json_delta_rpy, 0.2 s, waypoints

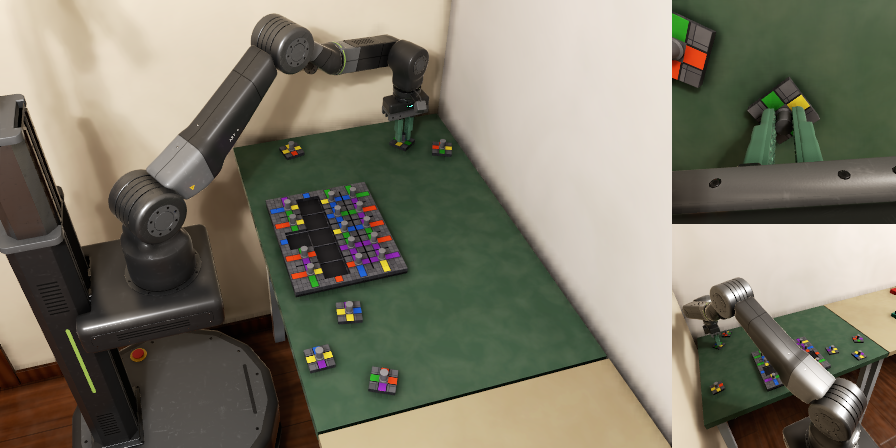R 719 266 27, 0 0 -100, -99 -11 0, 14. Base. Camera 143 -1078 1079, 20 70 -69, 96 -28 0

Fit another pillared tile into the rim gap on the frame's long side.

{"arm": {"position": {"x": -0.5, "y": -0.8, "z": 9.8}, "grip": 0.09}, "base": {"forward": -0.1, "left": 0.0, "turn_left": 0.0}}
